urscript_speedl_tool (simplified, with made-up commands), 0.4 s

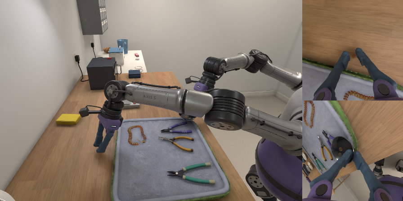R 182 407 639, -38 87 -31, 71 49 51, 3. L -181 433 459, -36 91 -23, -54 0 84, 18. Camera 465, 0 48 88, 100 1 0

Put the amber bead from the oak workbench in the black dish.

right: speedl(in_tool([0.000, 0.000, 0.000, 0.00, 0.00, 0.00]), a=5)
right: rq_move(255)
left: speedl(in_tool([-0.009, -0.003, 0.025, 0.08, -0.10, -0.20]), a=5)
left: rq_move(209)
